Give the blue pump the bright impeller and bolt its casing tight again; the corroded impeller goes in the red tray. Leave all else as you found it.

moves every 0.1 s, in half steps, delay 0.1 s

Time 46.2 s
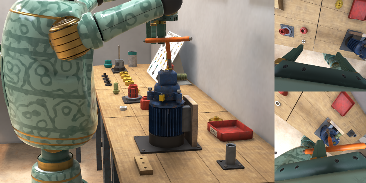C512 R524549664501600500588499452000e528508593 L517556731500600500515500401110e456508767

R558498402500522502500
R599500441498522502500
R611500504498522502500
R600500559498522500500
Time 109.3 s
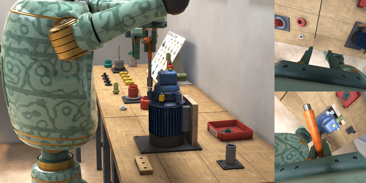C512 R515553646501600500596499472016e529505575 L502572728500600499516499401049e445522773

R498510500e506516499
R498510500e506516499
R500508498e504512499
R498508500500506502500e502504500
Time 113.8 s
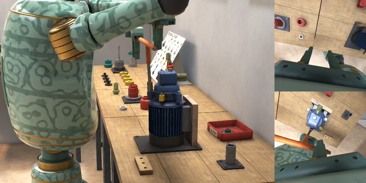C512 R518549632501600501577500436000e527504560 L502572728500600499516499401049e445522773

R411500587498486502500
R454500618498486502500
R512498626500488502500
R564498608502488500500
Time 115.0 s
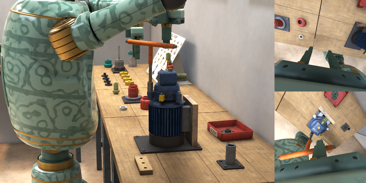C512 R528549638501600501592500460000e527502566 L502573728500600499516499401049e445522773

R375500498498488500500
R384500552498488500500
R421500599498488502500
R466500624500488502500
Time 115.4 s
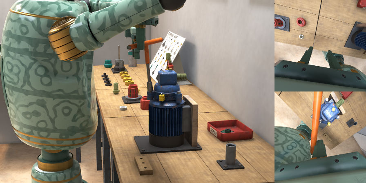C512 R502549638502600500595498470000e527500575 L502572728500600499516499401049e445522773

R525500622500488502500
R575498597502488502500
R613498551502488500500
R626500498502488498500
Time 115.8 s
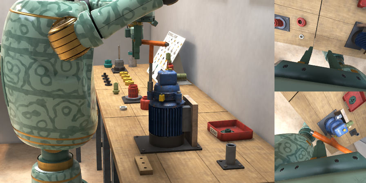C512 R508549659500600499597500477000e525499590 L501573728500600499516499401049e445522773

R609500441502488498500
R575498399502488498500
R518498377500488498500
R465498379500488500500
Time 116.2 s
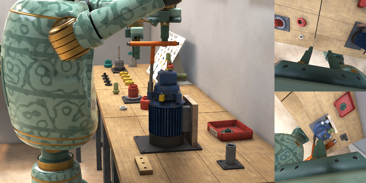C512 R530549650500600500599500486000e527499577 L502573728500600499516499401049e445522773

R413498411500486500500
R380498454498486500500
R374500512496488499500
R388500563498488502500
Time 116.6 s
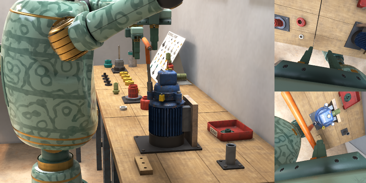C512 R512549631502600501600498497000e525499563 L502572728500600499516499401049e445522773

R430500606500488502500
R482500625500488502500
R540500616500488502500
R576494591500488502500
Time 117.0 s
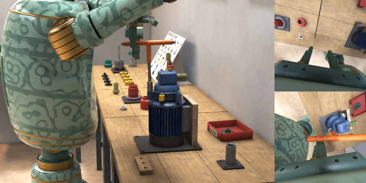C512 R501549650501600500600499505000e525497582 L502572728500600499516499401049e445522773

R555468545502492500500
R514442500
R501440456
R512456429500500498540
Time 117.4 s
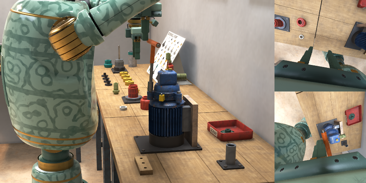C512 R511543661500600500599500511000e522493590 L502573729500600499516499401049e445522773

R523482431500500500540
R523500447500500500540
R513506472500500500524e509514471
R504504490e505510493
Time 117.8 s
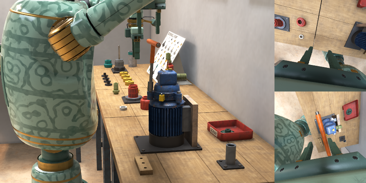C512 R515538647501600501599499511063e523492575 L502573728500600499516499401049e445522773

hold
hold
hold
R509538508494496509500
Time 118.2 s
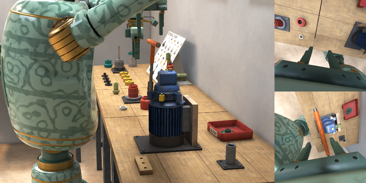C512 R515538646501600501599499511064e523492575 L502572728500600499516499401049e445523773

R518576515489490516496
R515588510492492513500
R502574500497496504470
R495546495
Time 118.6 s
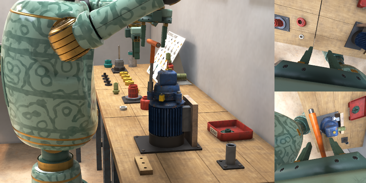C512 R518553648493600495598508515045e528502579 L502573729500600499516499401049e445523773

R494520497500500498469
hold
hold
hold
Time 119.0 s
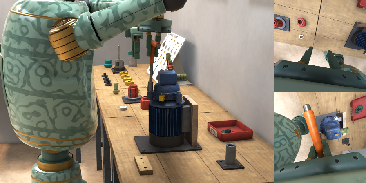C512 R517557648494600495599507516016e528503579 L502572728500600499516499401049e445523773

R498502498502508500500
R491502492506546491500
R484502489507586483500
R487502492504606487500
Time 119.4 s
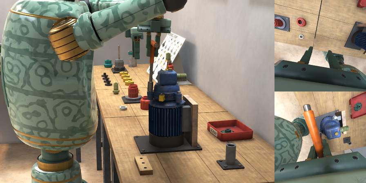C512 R516557647498600498600502494016e529503576 L502573728500600499516499401049e445523773

R493500495501612496500
R498500498500612500500
R500500500500614500500
R498500500500614500500e507518505
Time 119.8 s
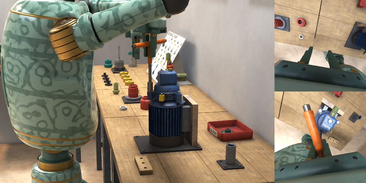C512 R515557646501600501565500424016e529506575 L502573728500600499516499401049e445523773

R498500500500614500500
R498500500500616500500
R500500500498618500500
R500500500498618500500
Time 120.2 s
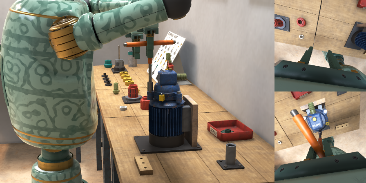C512 R515557646501600501499501400024e531508576 L502573728500600499516499401049e445522773

R500500500500618500500
R498500500500620500500
R500500500500612500500e507526507
R500500500500574500500
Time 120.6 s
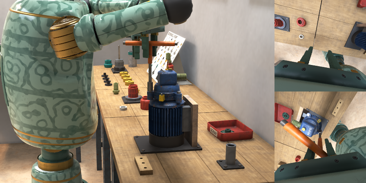C512 R515557646501600501427501432032e532512576 L502572728500600499516499401049e445522773

R500500500500534500500
hold
hold
hold
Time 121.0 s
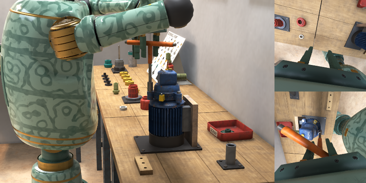C512 R515557646501600501411501455036e532514577 L502572728500600499516499401049e445522773

hold
R500500498500470500500
R500500498500426500500
R498500500500402500500
R498498500500408500500
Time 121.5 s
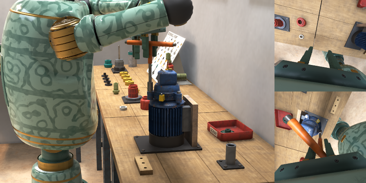C512 R515558646501600500441501420021e532512576 L502573728500600499516499401049e445522773

R498488500500444500500
R500474500500480500500
R500456500
R499448504500498500500
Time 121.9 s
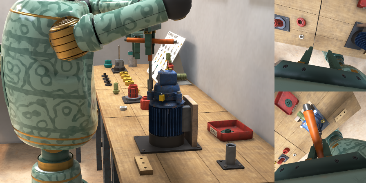C512 R515554646500600500463500407016e531509576 L502572728500600499516499401049e445522773

R502464527500468500500
R504486551500432500500
R510498564500412500500
R514498563502408500500
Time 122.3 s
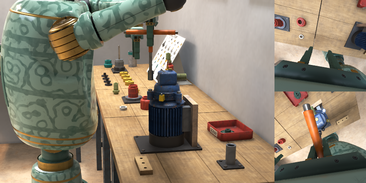C512 R516548655500600499504499400016e528502585 L502573728500600499516499401049e445522773

R524498551502404500500
R537498536502404500500
R550498518502404498500
R558498505502404498500
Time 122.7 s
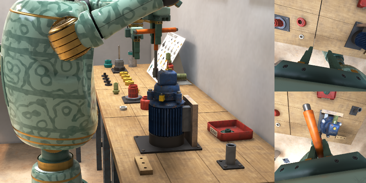C512 R522548663500600500561500421016e526500591 L502572728500600499516499401049e445522773

R559500497502406500500
R552504494500418500500
R535512496500448498500
R521518497
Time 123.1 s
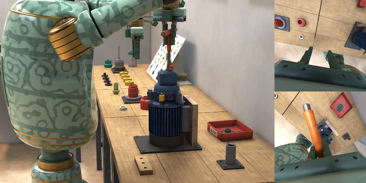C512 R534550663500600500597500474016e525500591 L502573728500600499516499401049e445522773

R509514497
R502506498
hold
hold
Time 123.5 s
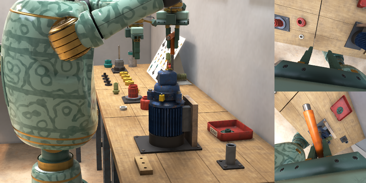C512 R536552663501600500597499476016e526501591 L502572728500600499516499401049e445522773

hold
R498500498
R498504498
R498508498500498500500
R498508498
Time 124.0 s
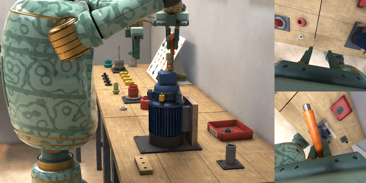C512 R536553663501600500597499476016e526501591 L502573728500600499516499401049e445522773

R498508498
R498508500
R498510500
R498510500
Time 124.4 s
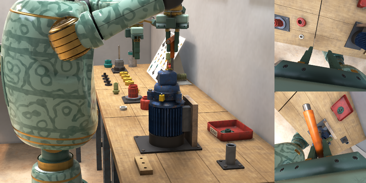C512 R536556662501600500597499476016e527503590 L502573728500600499516499401049e445522773

R498508500500514500500
R498504498500558500500e507516497
R498498498500598500500
R498498500500616502500
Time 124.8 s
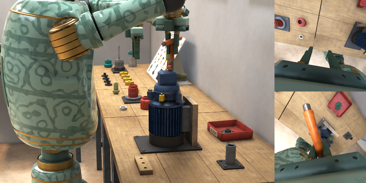C512 R536557662501600500587499450016e528505590 L502573728500600499516499401049e445522773

R496500499500604500520
R496500499500560498500
hold
hold
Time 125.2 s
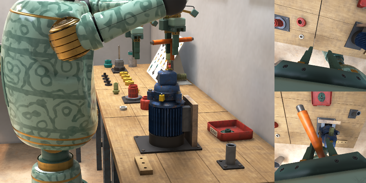C512 R535557662501600500544500410036e529507590 L502572728500600499516499401049e445523773

hold
hold
R500460500
R498422502
R488408502500500500500
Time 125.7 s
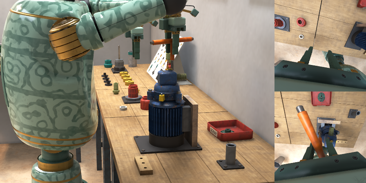C512 R535555662501600500544500410036e528505590 L502573728500600499516499401049e445523773

R471420503
R447454516
R431490535
R464522561
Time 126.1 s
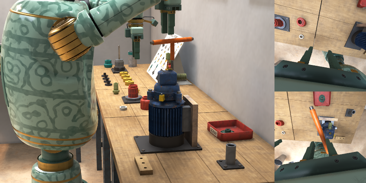C512 R527539665501600500544500410036e522496595 L502572728500600499516499401049e445523773

R516542578500500500464
R569548564
R603542529
R614524474502496500500
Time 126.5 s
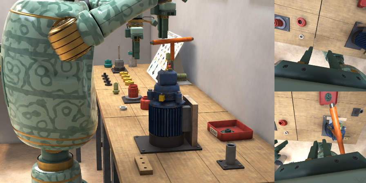C512 R533547678500600500544499410000e520502608 L502573729500600499516499401049e445523773

R603508426502490498500
R565500389502488498500
R513500372500488500500
R452498385500488500500e521494370
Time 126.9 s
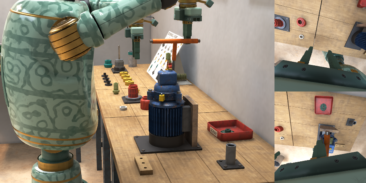C512 R550549665500600501549500413000e525502597 L502573728500600499516499401049e445523773

R407498414500488500500e509498394
R380500466498488500500e502500450
R371500520498488502500e498496514
R399500575498486502500
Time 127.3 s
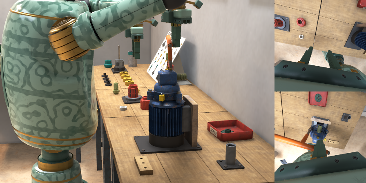C512 R531549648501600501558500418000e528501578 L502572728500600499516499401049e445522773

R439498612498486502500
R496498625500488502500
R548500615502488500500
R595500574502488500500
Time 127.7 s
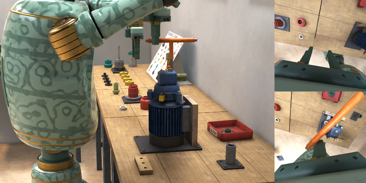C512 R523549671500600500565500424000e523501602 L502573728500600499516499401049e445523773

R623498528502488498500
R624498472502488498500
R600500421502488498500
R551500385502488498500
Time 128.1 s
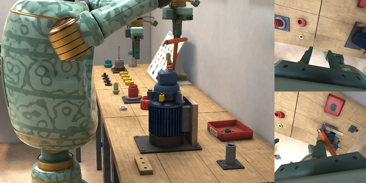C512 R546549673500600500572500430000e523502602 L502573729500600499516499401049e445523773

R497500372500488498500
R439498391500488500500
R395498424498488500500e506498402
R375498482498488502500e499496467
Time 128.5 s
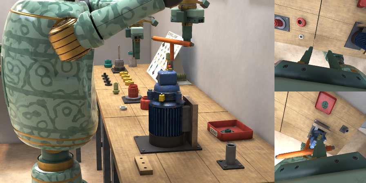C512 R542549649501600502578500437000e527501576 L502572728500600499516499401049e445523773

R379498535498488502500e497494532
R409498586498488502500
R450500618498488502500
R508500623500488502500
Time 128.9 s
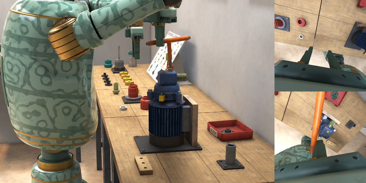C512 R522549656501600501583499444000e526499584 L502572728500600499516499401049e445522773

R561498609502488500500
R605498564502488498500
R627498515502486498500
R621498455502486498500
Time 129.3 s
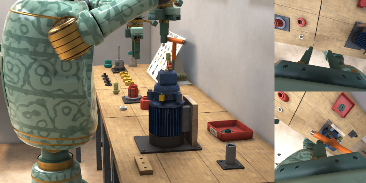C512 R532549677500600500587500451000e521500606 L502573728500600499516499401049e445522773

R592500410502488498500
R540500379502488498500
R482498373500488498500
R428498397498488500500
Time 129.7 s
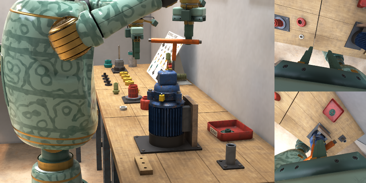C512 R550549662500600501592500460000e525501594 L502573728500600499516499401049e445522773

R389498437498488500500
R375498496498488500500
R381498547498488502500e497498542
R417500596498488502500
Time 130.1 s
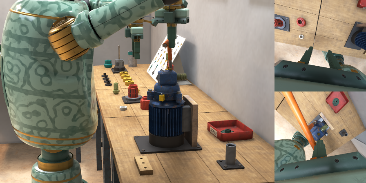C512 R531549648502600501595498469000e526498576 L502572728500600499516499401049e445522773

R466500622500488502500
R525500620502488502500
R575500599502488500500
R613498553502488500500
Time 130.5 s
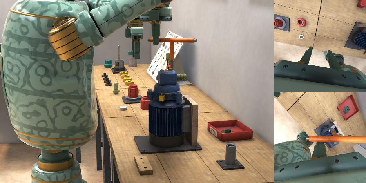C512 R523549671500600500597500477000e523498599 L502572728500600499516499401049e445522773

R628498501502488498500
R613498441502488498500
R581498398500488498500
R527498375500486498500
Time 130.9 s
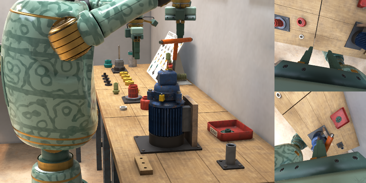C512 R548549670500600500599500487000e524501599 L502573729500600499516499401049e445522773

R470498375500488498500
R414498407500488500500
R382500450500488500500
R375500510498488502500
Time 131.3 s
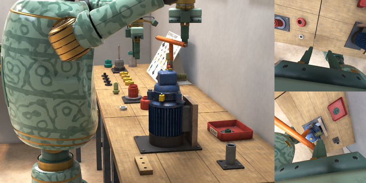C512 R542549649501600501600499496000e526498578 L502572728500600499516499401049e445523773

R388498563498488502500
R430498604498488502500
R478498624500488502500
R538500616500488502500
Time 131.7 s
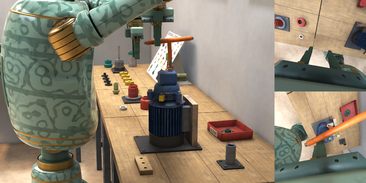C512 R521549660501600500600499505000e524496587 L502572728500600499516499401049e445522773

R576496591502488500500
R558468544
R517442497
R505440454
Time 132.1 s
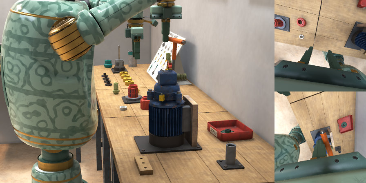C512 R531547678500600500599500512000e519497607 L502573729500600499516499401049e445522773

R516456430500500498540
R523482431500500500540
R525500445500500500540e519504448
R515506470500500500525
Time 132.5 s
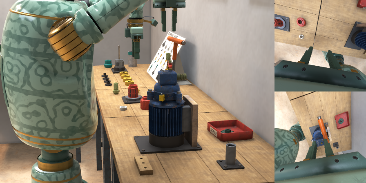C512 R533538666501600501599499512039e519491596 L502572728500600499516499401049e445522773

R504504490
hold
hold
hold
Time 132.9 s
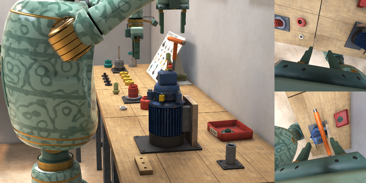C512 R535539663501600501599499512064e521493592 L502572728500600499516499401049e445523773

hold
R511538508494490509500
R520576513489480516496
R515588510492484513500
